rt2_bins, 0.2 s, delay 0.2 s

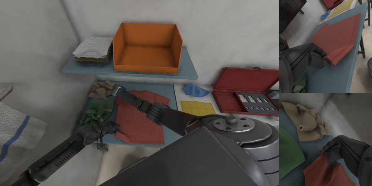R 646 -85 825, 6 -1 -100, 99 -13 6, 0, tips 11 44 101, 19 46 105, 3 50 106, -11 41 103, -23 43 92. L 370 7 822, -4 -12 -99, -37 93 -10, 0, tips 13 -38 103, 18 -50 106, 4 -49 104, -10 -44 102, -23 -46 92. Base. Head -26 52. Camera 120 -37 1476, 56 -27 -78, -43 -90 0

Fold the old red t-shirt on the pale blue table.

0 128 128 128 128 128 128 255 128 128 128 128 128 128 128 128 128 128 128 128 128 128 128 128 128 128 128 128 128 255 128 128 128 128 128 128 128 128 128 128 128 128 128 128 128 128 128 128 128 128
